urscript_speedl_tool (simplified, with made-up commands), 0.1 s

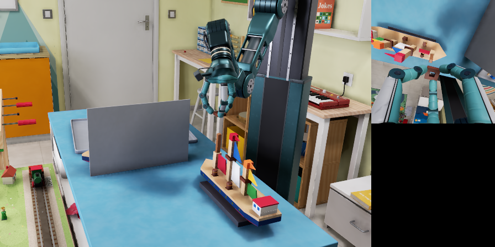R 114 370 1161, 0 100 0, -15 0 99, 31, tips 0 -23 152, 21 12 152, -21 12 152. Base. Camera 624, 1 34 94, 100 -3 0

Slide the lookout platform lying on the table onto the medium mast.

speedl(in_tool([0.001, -0.016, 0.057, 0.00, 0.00, 0.00]), a=5)
rq_move(228)
set_thumb([0.000, 0.000, 0.000])
set_index([0.000, 0.000, 0.000])
set_middle([0.000, 0.000, 0.000])
set_base([0.000, 0.000, 0.00])
